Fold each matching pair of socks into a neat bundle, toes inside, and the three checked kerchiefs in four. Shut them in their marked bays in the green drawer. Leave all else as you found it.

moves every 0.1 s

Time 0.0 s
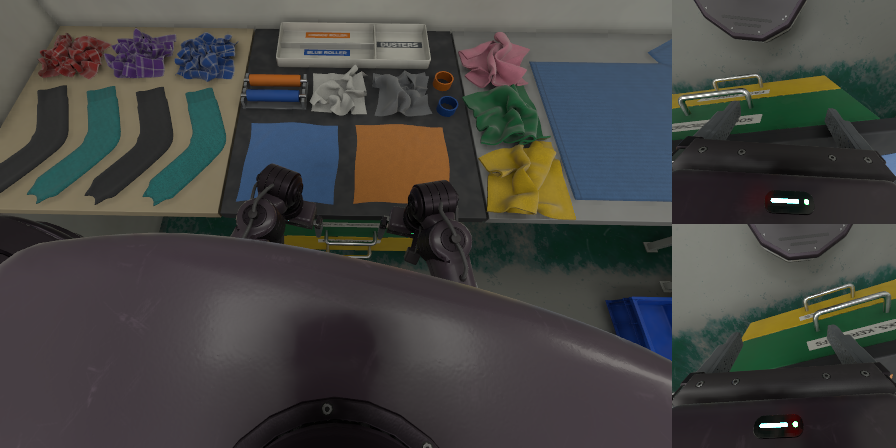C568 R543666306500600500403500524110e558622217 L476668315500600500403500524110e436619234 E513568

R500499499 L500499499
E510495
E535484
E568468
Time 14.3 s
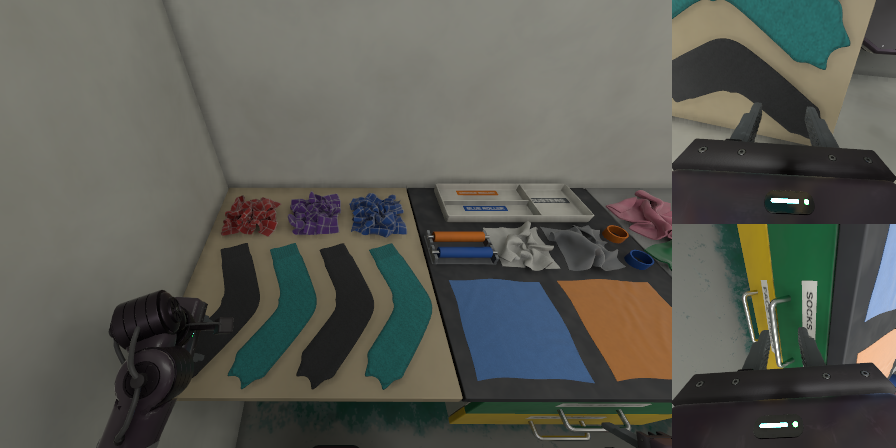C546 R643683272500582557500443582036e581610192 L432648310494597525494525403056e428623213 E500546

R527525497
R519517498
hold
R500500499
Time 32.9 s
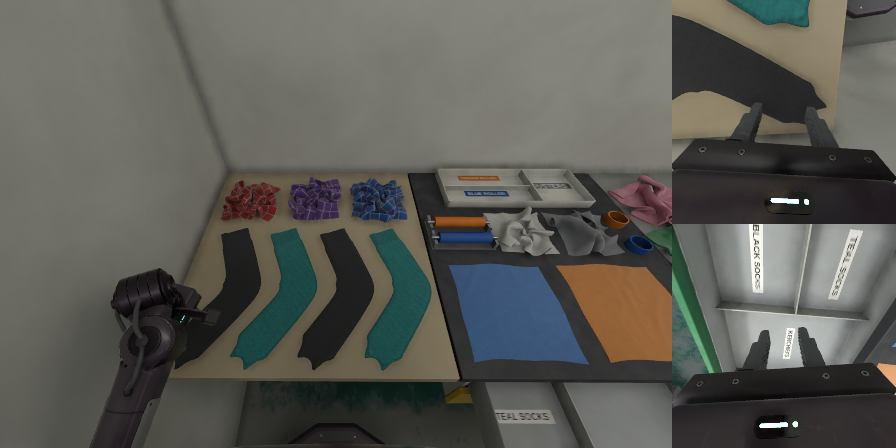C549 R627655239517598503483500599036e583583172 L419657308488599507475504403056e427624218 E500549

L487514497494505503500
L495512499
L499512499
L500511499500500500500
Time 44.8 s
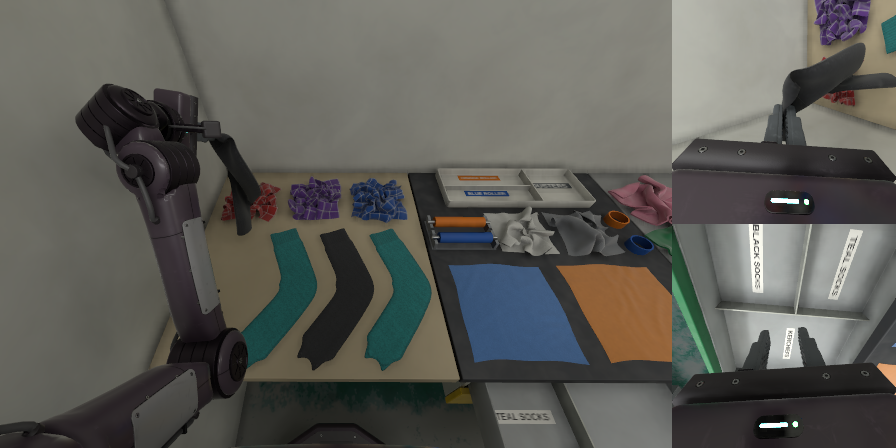C549 R627655239517598503483500599036e582583172 L438577380509557582484582445004e454613281 E500549

hold
hold
hold
hold
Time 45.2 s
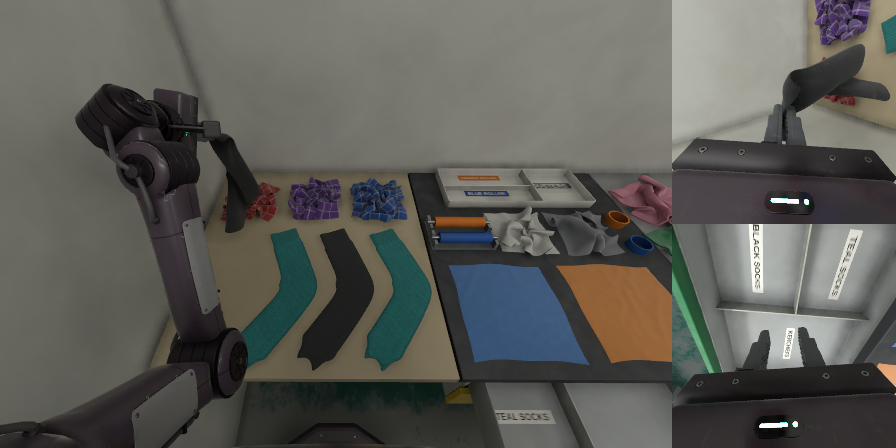C549 R627655239517598503483500599036e582583172 L438577380509557582484582445004e454613281 E500549

hold
hold
hold
hold
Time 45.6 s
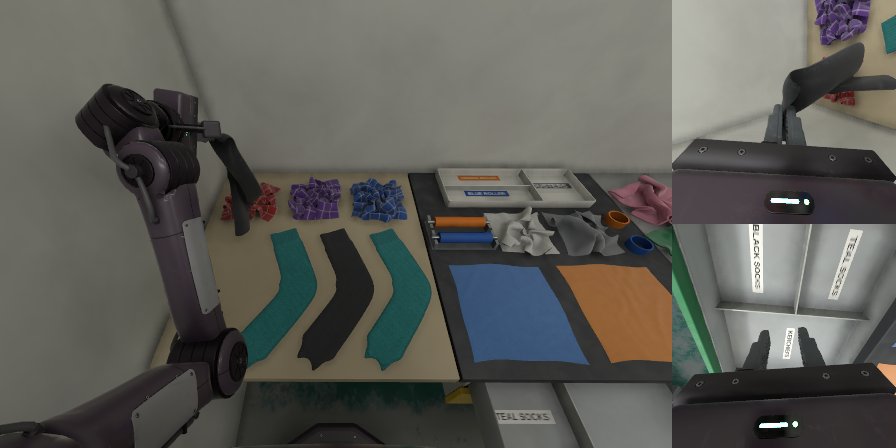C549 R627655239517598503483500599036e582583172 L438577380509557582484582445004e454613281 E500549

hold
hold
hold
hold
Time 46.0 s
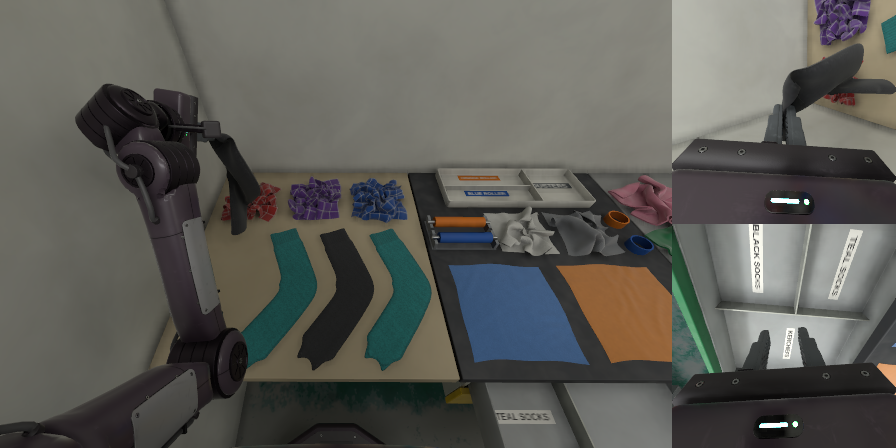C549 R627655239517598503483500599036e582583172 L438577380509557582484582445004e454613281 E500549

hold
hold
hold
hold
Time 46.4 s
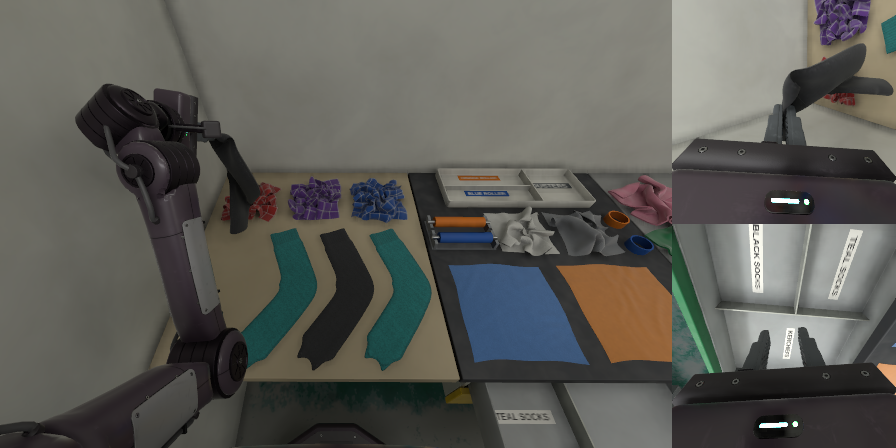C549 R627655239517598503483500599036e582583172 L438577380509557582484582445004e454613281 E500549

hold
hold
hold
hold
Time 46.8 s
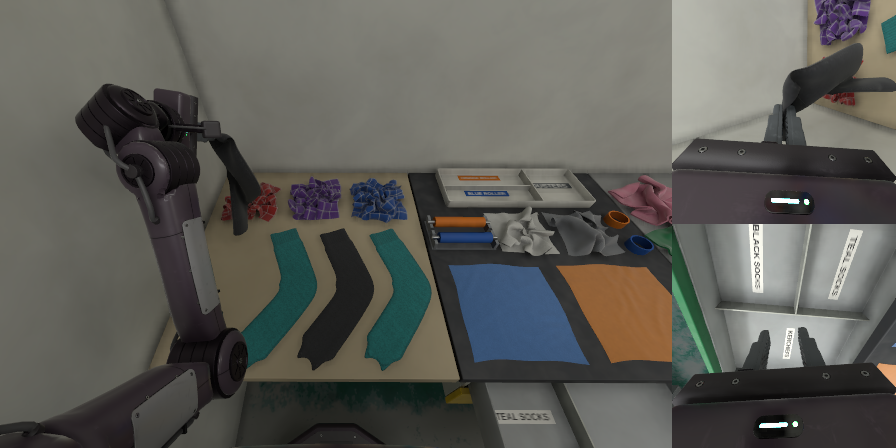C549 R627655239517598503483500599036e582583172 L438577380509557582484582445004e454613281 E500549

hold
hold
hold
hold
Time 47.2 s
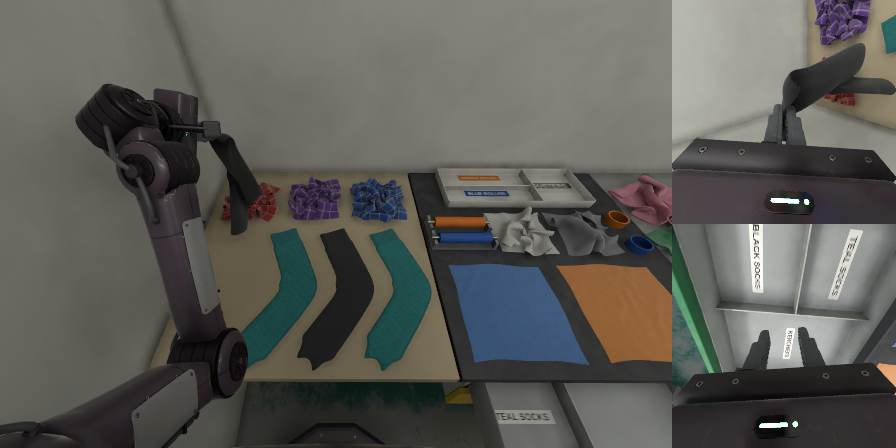C549 R627655239517598503483500599036e582583172 L438577380509557582484582445004e454613281 E500549

hold
hold
hold
hold
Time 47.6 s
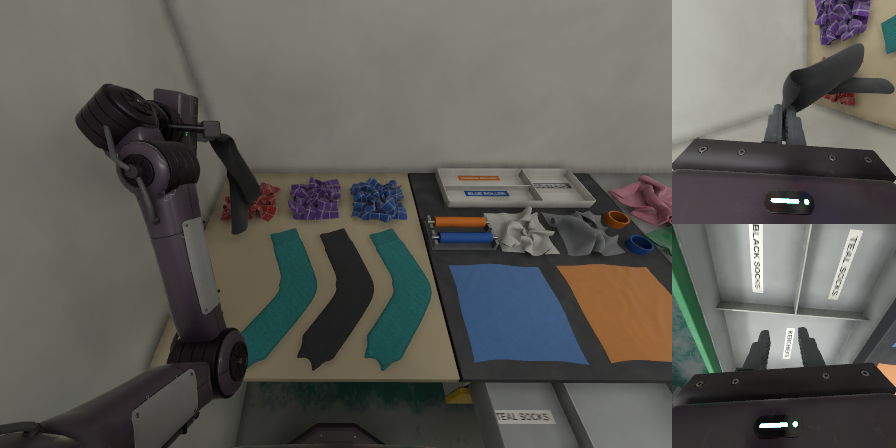C549 R627655239517598503483500599036e582583172 L438577380509557582484582445004e454613281 E500549

hold
hold
hold
hold
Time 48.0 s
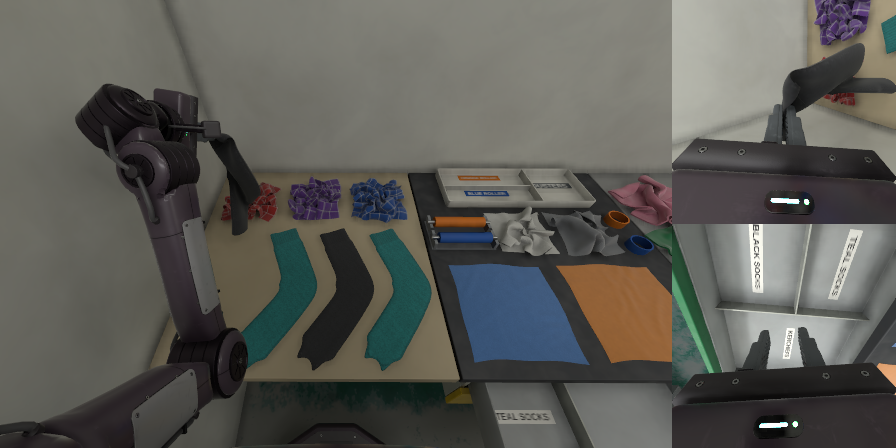C549 R627655239517598503483500599036e582583172 L438577380509557582484582445004e454613281 E500549

L511501504
L524501508
L529502510
L528501510
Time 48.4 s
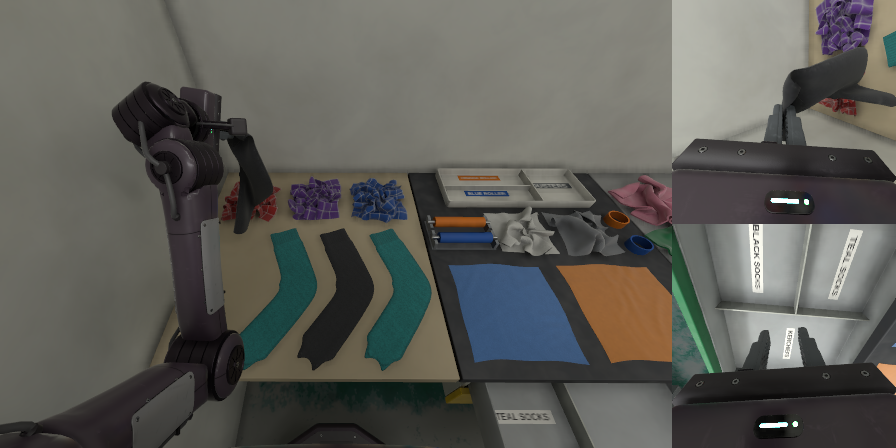C549 R627655239517598503483500599036e582583172 L448578383509557582484582445004e452613281 E500549

L528501510
L528501510
L527501510
L528501510
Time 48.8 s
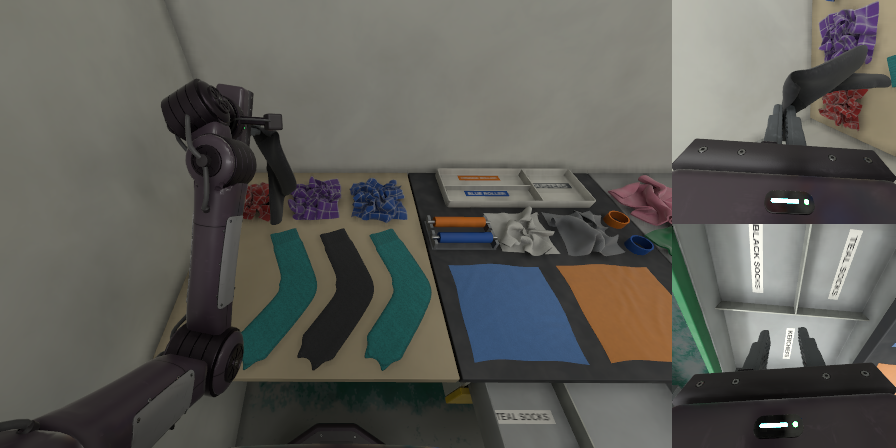C549 R627655239517598503483500599036e582583172 L461579388509557582484582445004e452611283 E500549

L528501510
L528501510
L528500510
L528501509
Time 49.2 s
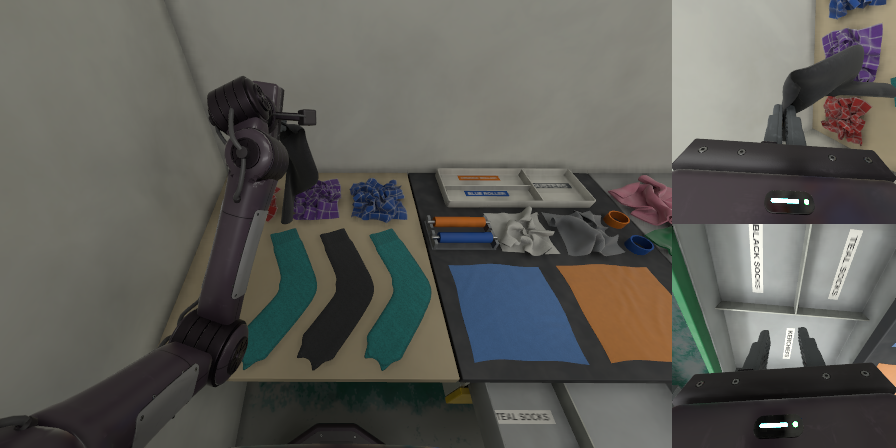C549 R627655239517598503483500599036e582583172 L474580393509557582484582445004e454608286 E500549

L527503507499500500500
L527505506498500501500
L527506506498500501500
L528506506498500501500
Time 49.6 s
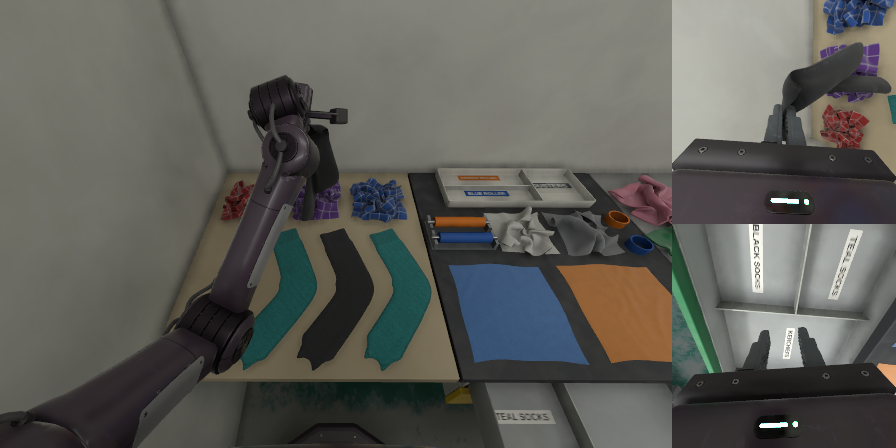C549 R627655239517598503483500599036e582583172 L486582397508560580483580442004e456605289 E500549

L528506505497500500500
L528506505497501500500
L528506506498501501500
L525505505498500501500
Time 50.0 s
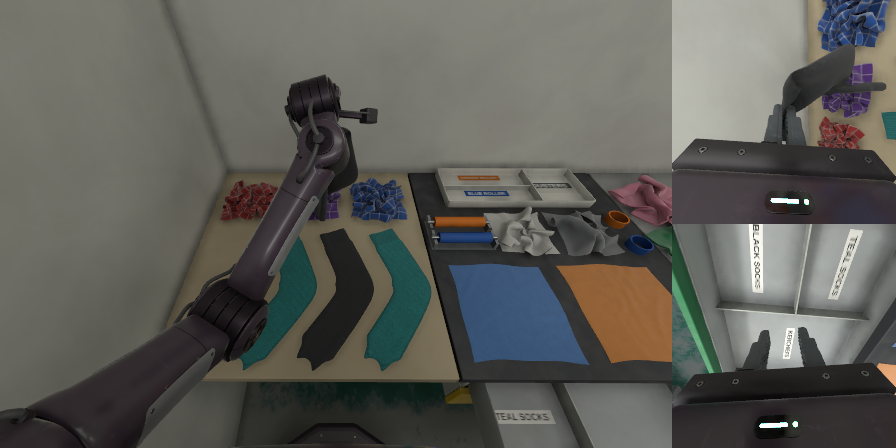C549 R627655239517598503483500599036e582583172 L499585400508563577482577439004e461600292 E500549

L515502502
hold
hold
hold
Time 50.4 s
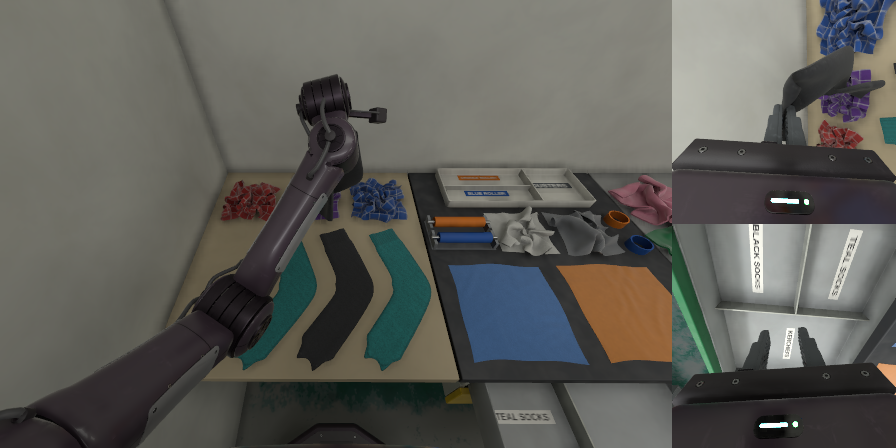C549 R627654239517598503483500599036e582583172 L501586400508564577482577438004e464598293 E500549

hold
hold
hold
L499499499
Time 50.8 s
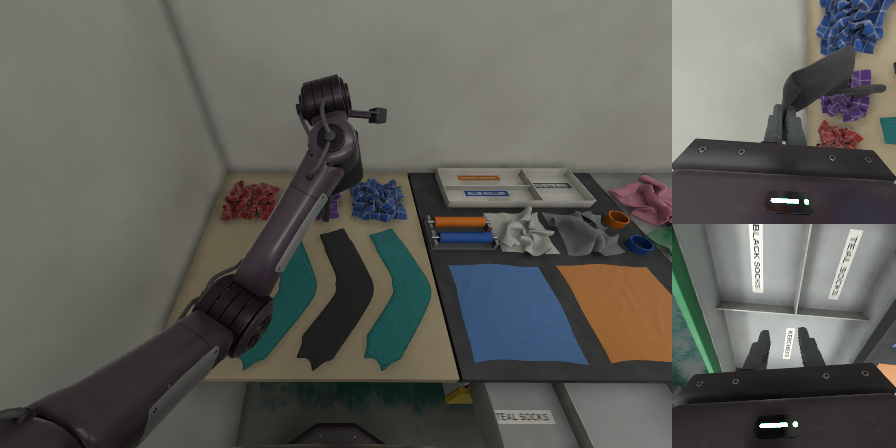C549 R627655239517598503483500599036e582583172 L501586400508564577482577438004e463598293 E500549

hold
hold
hold
hold
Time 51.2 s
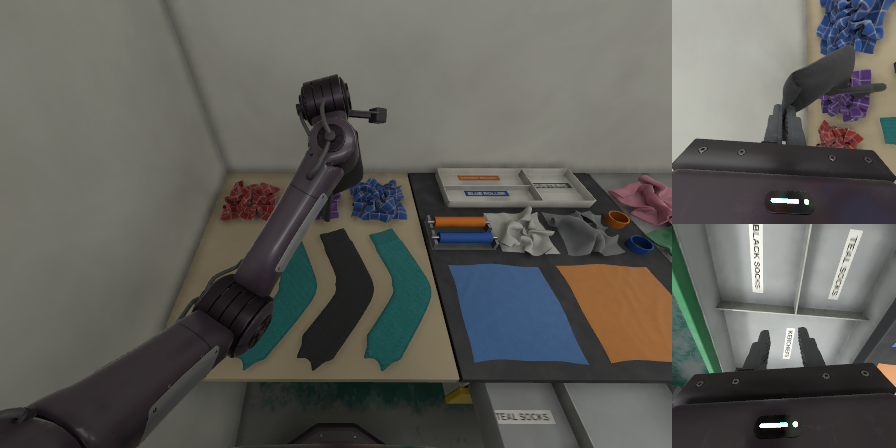C549 R627655239517598503483500599036e582583172 L501586400508564577482577438004e464598293 E500549

hold
hold
L506505497499500500500
L512511495498500500500
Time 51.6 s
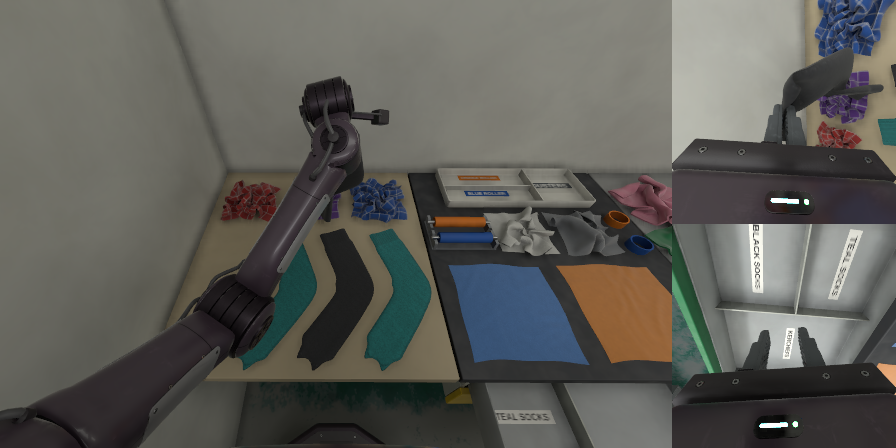C549 R627654239517598503483500599036e582583172 L504588400508565576482576437004e464598293 E500549

L515514495498500501500
L514513495498500501500
L509511493498500500500
L503510492498500500500
